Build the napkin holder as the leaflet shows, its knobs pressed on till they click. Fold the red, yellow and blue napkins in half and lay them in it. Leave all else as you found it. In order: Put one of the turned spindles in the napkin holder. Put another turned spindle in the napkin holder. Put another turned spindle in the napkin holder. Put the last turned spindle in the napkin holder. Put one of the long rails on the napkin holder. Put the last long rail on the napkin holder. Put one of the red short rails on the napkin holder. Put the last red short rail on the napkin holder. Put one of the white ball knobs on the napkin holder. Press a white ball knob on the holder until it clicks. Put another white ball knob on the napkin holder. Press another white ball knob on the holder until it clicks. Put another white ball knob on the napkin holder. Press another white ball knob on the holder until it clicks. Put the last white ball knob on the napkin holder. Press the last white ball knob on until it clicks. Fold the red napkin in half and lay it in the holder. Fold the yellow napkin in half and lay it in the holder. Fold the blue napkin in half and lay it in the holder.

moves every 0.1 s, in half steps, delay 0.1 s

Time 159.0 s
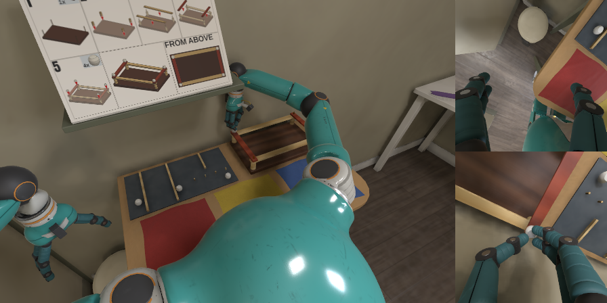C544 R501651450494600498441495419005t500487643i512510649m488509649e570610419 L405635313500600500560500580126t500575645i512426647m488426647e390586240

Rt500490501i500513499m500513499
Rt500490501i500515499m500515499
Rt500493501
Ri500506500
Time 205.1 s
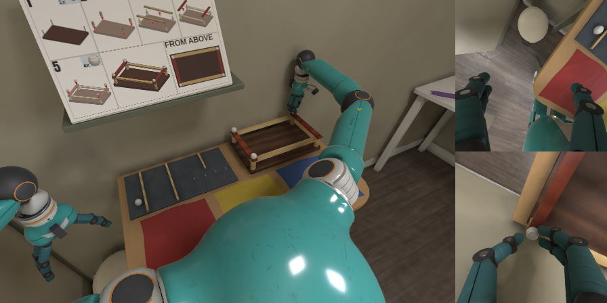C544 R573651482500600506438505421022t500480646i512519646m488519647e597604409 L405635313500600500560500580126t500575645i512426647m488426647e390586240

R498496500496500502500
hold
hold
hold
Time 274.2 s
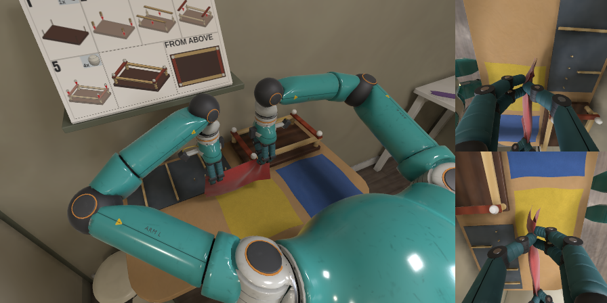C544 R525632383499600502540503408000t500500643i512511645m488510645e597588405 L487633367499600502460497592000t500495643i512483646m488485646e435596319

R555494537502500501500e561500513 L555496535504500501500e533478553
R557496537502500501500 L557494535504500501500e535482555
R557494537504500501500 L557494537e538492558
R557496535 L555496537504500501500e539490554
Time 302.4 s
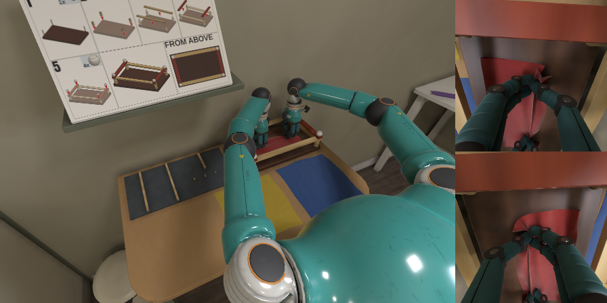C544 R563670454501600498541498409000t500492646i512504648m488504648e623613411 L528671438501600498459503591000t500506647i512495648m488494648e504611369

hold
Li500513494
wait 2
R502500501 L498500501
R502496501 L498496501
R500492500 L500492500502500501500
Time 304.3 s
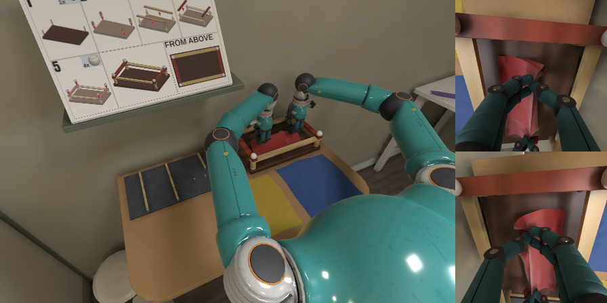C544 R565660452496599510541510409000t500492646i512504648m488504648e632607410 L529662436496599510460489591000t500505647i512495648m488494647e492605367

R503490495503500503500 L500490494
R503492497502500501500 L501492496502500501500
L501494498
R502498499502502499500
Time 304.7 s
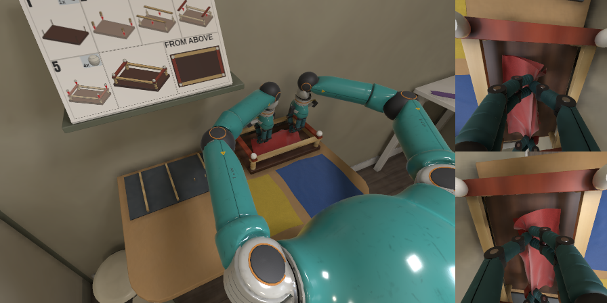C544 R565658451494599512541513410000t500492646i512504648m488504648e635606409 L530659435494599512460486591000t500505647i512495648m488494647e490603366

hold
R501500502500500500500
R501500502
hold
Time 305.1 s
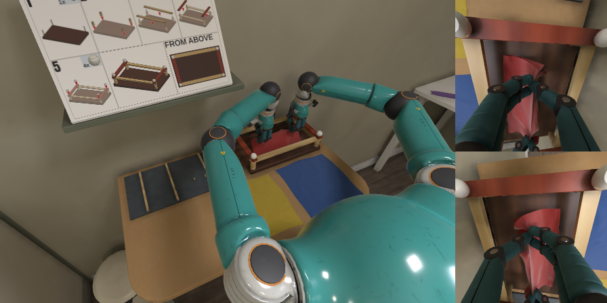C544 R565658451494599513540514409000t500492646i512504648m488504648e635606409 L530659435494599512460487591000t500505647i512495648m488494647e490603366

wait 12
R500504500 L498502501
R501506502498500499500 L497506503498498499500
R499510504495500497500 L497512505495498497500
R500510506493500498500 L497514505493500498500
R498514507493500498500 L497516505493502498500
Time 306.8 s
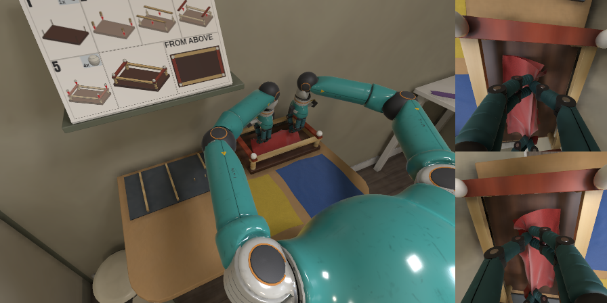C544 R565659451496599510540511409000t500492646i512504648m488504648e633606409 L529661435496599510459489591000t500505647i512495648m488494647e491605367

R497516505493500496500 L496518507491500496500
R498516507491500496500 L496520509491500496500
R498514507491500496500 L498518507491500496500
R498516507493500496500 L498516507493500498500
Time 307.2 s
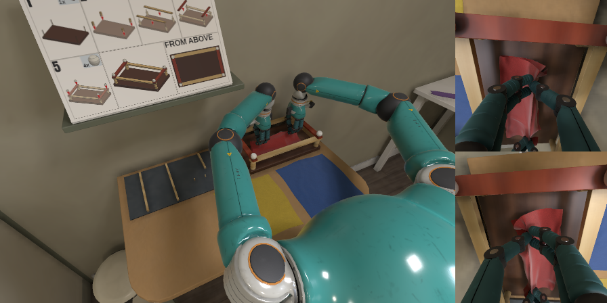C544 R564662453498600505541506409000t500492646i512504648m488504648e629608410 L529664437498600504459495591000t500505647i512495648m488494647e495607368

R497514505493500496500 L497516505495500497500
R499512504 L499516502496500499500
R499512504498500499500 L497514503498500499500
R501512504498500499500 L499512502498500499500
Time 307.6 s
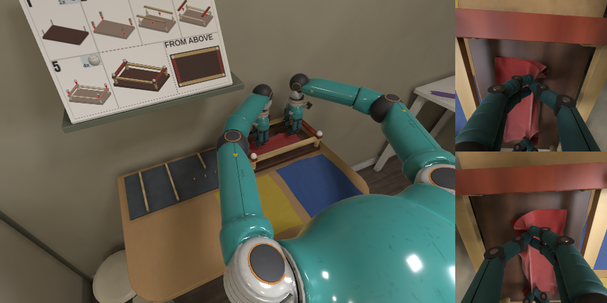C544 R564665454500600500541500409000t500492646i512504648m488504648e625609411 L529667437500600500459500591000t500505647i512495648m488494647e500609368

R501510502 L499512502
R501508502498500499500 L499512502498500501500
R501506502 L498508501498500501500
L500504500
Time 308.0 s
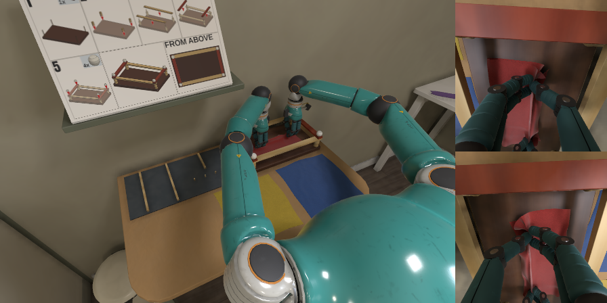C544 R564667454501600497541497409000t500492646i512504648m488504648e623611411 L529670438501600498460502591000t500505647i512495648m488494647e503611369

hold
R500500500
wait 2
Lt500491494i500507496m500506496
R500500500 Lt500503497i500496498m500497498
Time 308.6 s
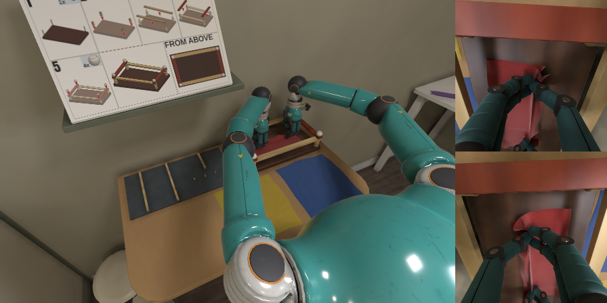C544 R564667454501600497541497409000t500492646i512504648m488504648e623611411 L529671438501600498460503591000t500505647i512495648m488494647e503611369

Lt500512499i500488499m500490499
Lt500513500i500487500m500489500
Lt500511501m500490501
Lt500504500i500495500m500496500
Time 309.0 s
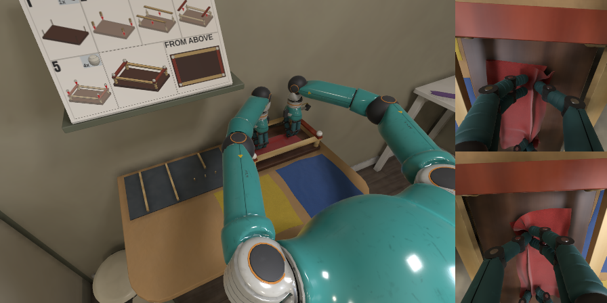C544 R564667454501600498541497409000t500492646i512504648m488504648e623611411 L528670438501600498459503591014t500516645i512485647m488485646e503611369

L500500500i500499500m500499500
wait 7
R500498500
R500494500 L501498502502500501500
R501490498502500501500 L499498502504500501500
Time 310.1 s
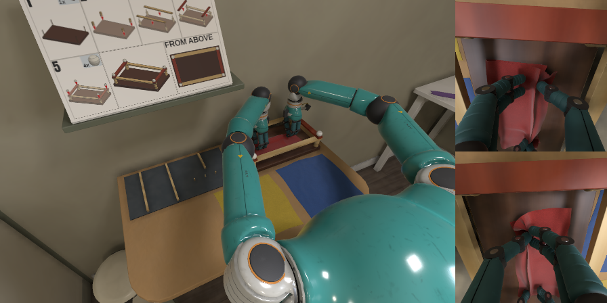C544 R564667454501600498541497409000t500492646i512504648m488504648e623610411 L528670438500600498459502591018t500518645i512483647m488483646e503611369

R501490498 L497498505504500501500
R502490499502500501500 L499498504504500501500
R502490499 L499498504505500503500
R501490498 L499498502505500503500
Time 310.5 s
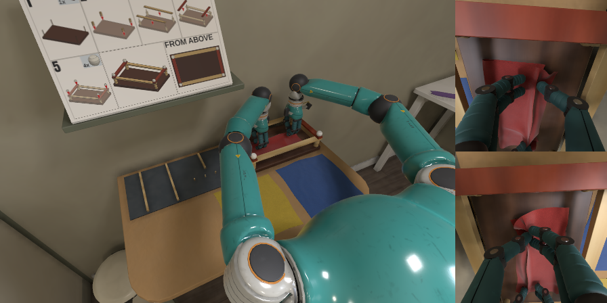C544 R564665454500600499541499409000t500492646i512504648m488504648e625609411 L528670439499600502459498591018t500518645i512483647m488483646e501610369

R501494498 L499498502
hold
hold
R500500500
R500500500502500499500
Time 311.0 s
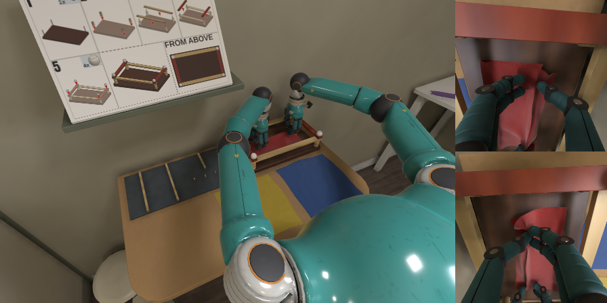C544 R564664454500600499541499409000t500492646i512504648m488504648e625609411 L528670439499600503459497591018t500518645i512483647m488483646e500610368

hold
hold
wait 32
R500496500 Lt500504500i500496500m500496500
R499494498 L502498499t500505500i500495500m500495500
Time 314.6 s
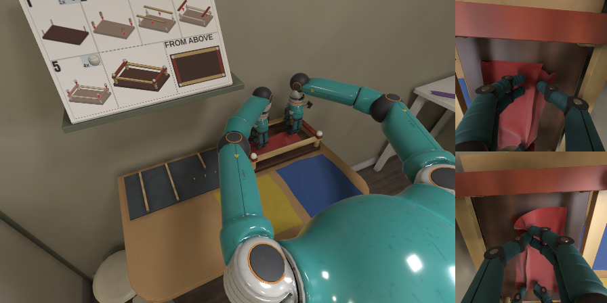C544 R564664454500600500541500409000t500492646i512504648m488504648e625609410 L528670439499600503459497591018t500518645i512483647m488483646e500610368

R499490498
R499488498 L504496499
R499486496 L504496499
R501484496 L504496501
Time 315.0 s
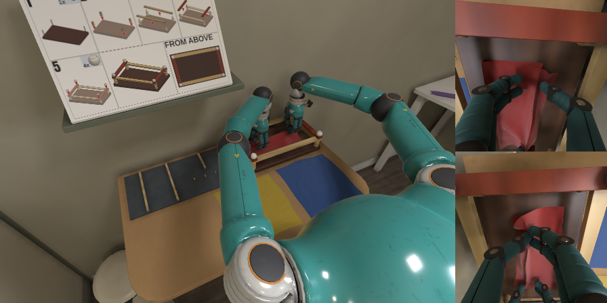C544 R564662453500600500541500409000t500492646i512504648m488504648e625608410 L528669439499600503459497591027t500523645i512478647m488478646e500610368

R501484496 L504496501
R499484498 L504494499
R499484498 L504494499
R499484496 L504496501
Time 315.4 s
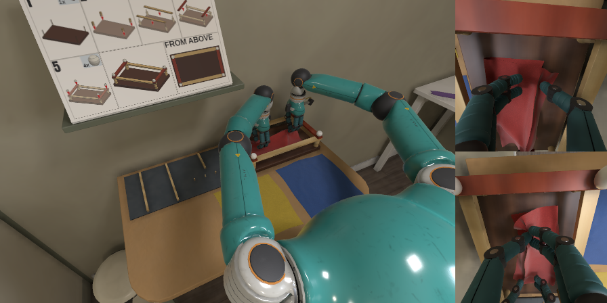C544 R564658452500600500541500409000t500492646i512504648m488504648e626606410 L529668439499600503460497591028t500523645i512478647m488478646e501609369

R499486496 L504496501
R499488496 L504496499
R499490498
R499492498 L502498499
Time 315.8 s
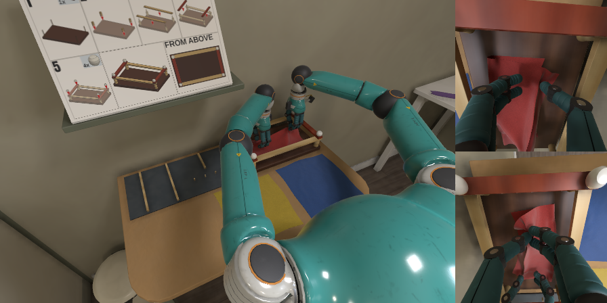C544 R564655451500600500541500409000t500492646i512504648m488504648e626605410 L530667439499600503459497591028t500523645i512478647m488478646e502609369

hold
R500498500
hold
hold
hold
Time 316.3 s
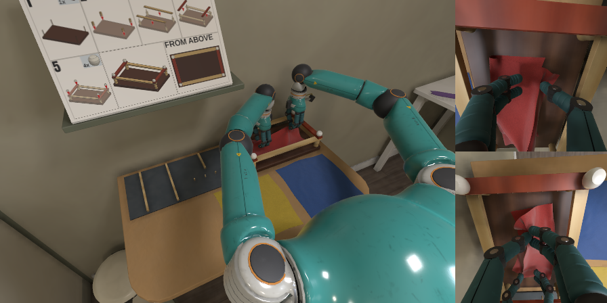C544 R564654451500600500541500409000t500492646i512504648m488504648e626604410 L530667439499600503459497591028t500523645i512478647m488478646e502609369

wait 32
L501498502502500499500i500501500
L503496505503500497500t500496499i500504499m500503499
L506494507507502494500t500498500i500502500m500502500
L506492509508504492500t500496499i500503499m500503499
L507492511510504491500t500500501i500500501m500501501
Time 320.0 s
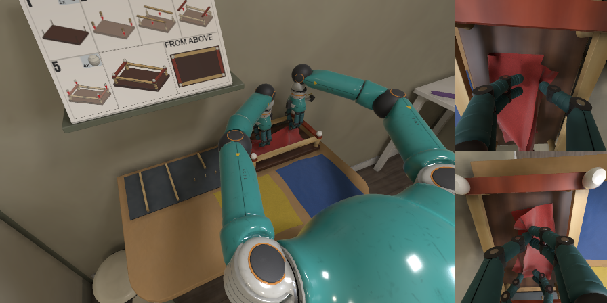C544 R564654451500600500541500409000t500492646i512504648m488504648e626604410 L531666440502600507460495592024t500521645i512480646m488480646e499608368

L511494511510502491500t500497499i500503499m500502499
L511498511510502489500t500501501i500499501m500499501
L511502510507504488500m500500501
L508506508507502488500m500499501
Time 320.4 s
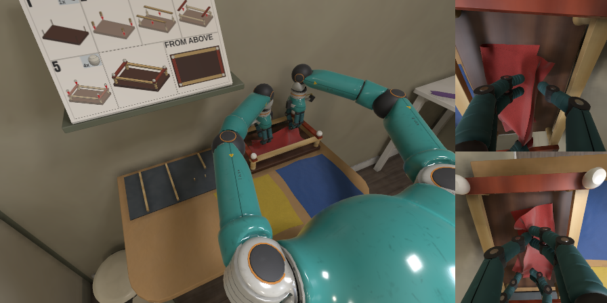C544 R564654451500600500541500409000t500492646i512504648m488504648e626604410 L534665443509599513462491592022t500520645i512481646m488481646e495609368

L508508506508502490500
L507510504
L505512503501500498500
L502512501
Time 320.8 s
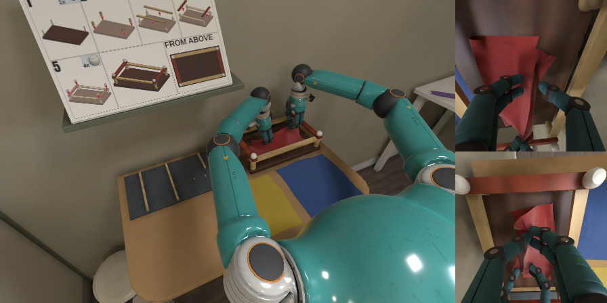C544 R564654451500600500541500409000t500492646i512504648m488504648e626604410 L535667444515597517462490592023t500521646i512480647m488480647e493611367

L502510501
L502508501
L502508499
hold
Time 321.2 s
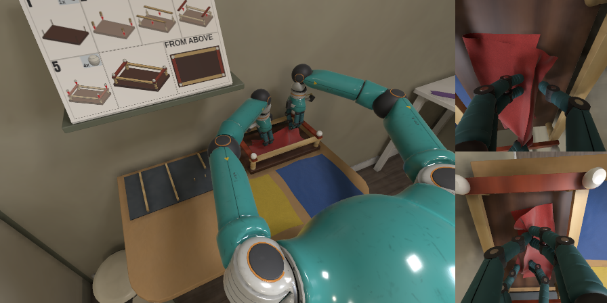C544 R564654451500600500541500409000t500492646i512504648m488504648e626604410 L536669445515597517462490592023t500521646i512480647m488480647e493612367

hold
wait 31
Lt500498500i500503500m500502500
Lt500494500i500506500m500506500
hold
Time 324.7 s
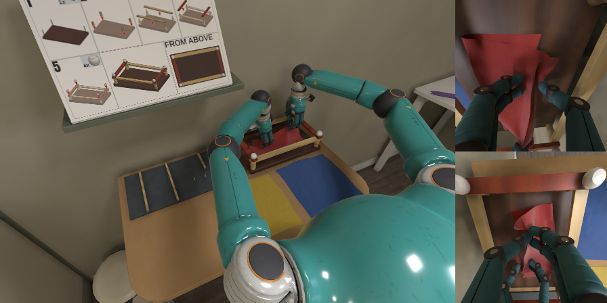C544 R564654451500600500541500409000t500492646i512504648m488504648e626604410 L536670444515597517462490592020t500519646i512482647m488482647e493612367

Lt500494500i500506500m500506500
Lt500494500i500506500m500506500
Lt500495500i500506500m500506500
Lt500494500i500507500m500506500
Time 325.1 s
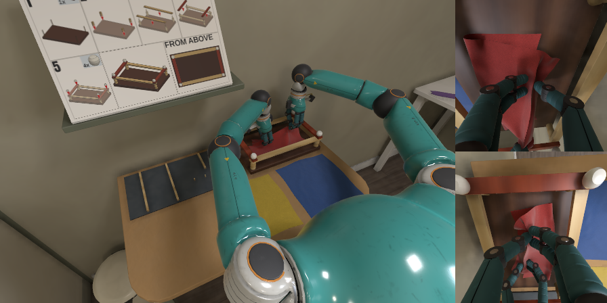C544 R564654451500600500541500409000t500492646i512504648m488504648e626604410 L536670444515597517462490592005t500512646i512489647m488489647e493612367

Lt500494500i500507500m500506500
Lt500495500i500507500m500506500
Lt500494499i500507499m500506499
Lt500494499m500506499
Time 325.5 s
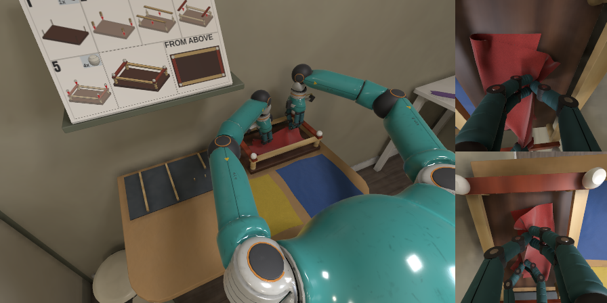C544 R564654451500600500541500409000t500492646i512504648m488504648e626604410 L536670444515597517462490592000t500507646i512495648m488494648e493612367

Lt500494497i500506497m500505498
Lt500489495i500510495m500509496
Lt500484492i500514493m500513494
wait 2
L498498501
R500500500501500502500 L498494499499500502500
R502498499502500501500 L499488498499500504500
R502498499502500501500 L501486496498498507500
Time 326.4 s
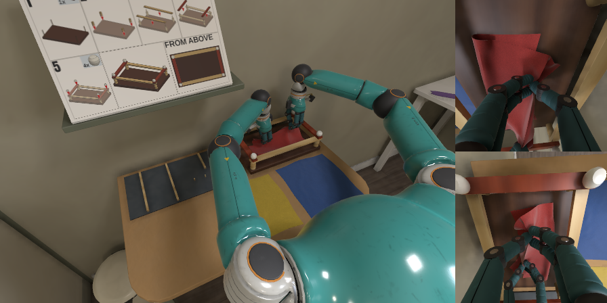C544 R564654451500600501541501409000t500492646i512504648m488504648e627604410 L536669444514598517462490592000t500506646i512496648m488495647e494611368

R502498499502500501500 L500484494498498507500
R501498498502500501500 L498484494498498507500
R501498498504500501500 L498482494498498507500
R502498499505500503500 L502482493498498507500
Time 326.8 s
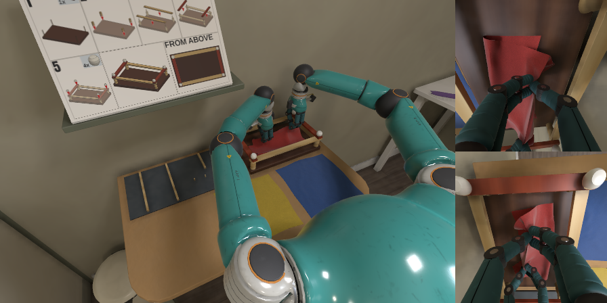C544 R564654451499600503541503409000t500492646i512504648m488504648e628604410 L535665443509598515461489592000t500506646i512496648m488496647e495608368

R502498499505500503500 L502484491498498507500
R502498499505500503500 L502484491500498506500
R502498499504500501500 L502482491500498506500
R502498499504500501500 L502482491498498507500
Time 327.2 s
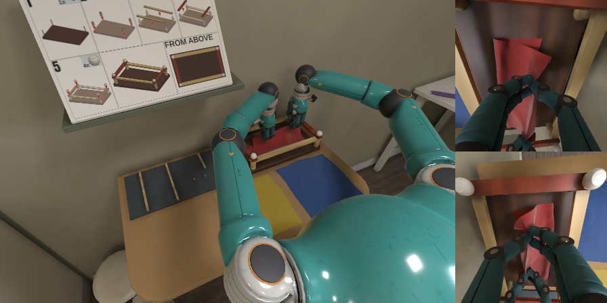C544 R565653451497600507541507409000t500492646i512504648m488504648e631604410 L536661441504599515461488591000t500506646i512496648m488496647e496606368

R501498498505500503500 L504484491
L504484491499498504500
R500498500502500501500 L502482491500498506500
R500498500504500501500 L502482491500498506500
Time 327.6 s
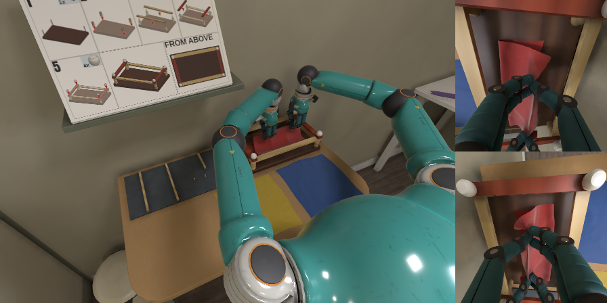C544 R565653451496599509540510409000t500492646i512504648m488504648e633604409 L536658440501599514460488591000t500506646i512496648m488496647e497604368

L502486491498498507500
R502500499502500501500 L502488491
R502500499502500501500 L502490493499500504500
L499492496
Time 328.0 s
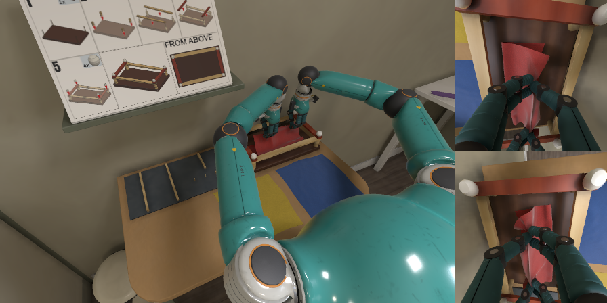C544 R565653451495599512540513409000t500492646i512504648m488504648e634604409 L537655438496599513460487590000t500506646i512496648m488496647e498601368

R500498500
hold
L500500500
hold
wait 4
